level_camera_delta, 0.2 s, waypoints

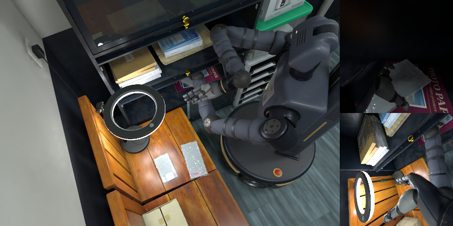R 13 812 512, -86 12 -50, -28 72 64, 96, tips 15 -12 123, 21 106 124, 4 106 125, -13 107 122, -28 104 102. L 60 1169 945, 32 84 43, 74 7 -67, 72, tips 16 13 123, 15 -106 124, 6 -43 74, -10 -40 66, -22 -39 59. Camera 1552, -8 87 48, 100 9 0

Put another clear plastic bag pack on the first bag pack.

R500500500t500500500i500500500r500500500 L500494496503499503501t500500500i500500500m500500500r500500500l500500500
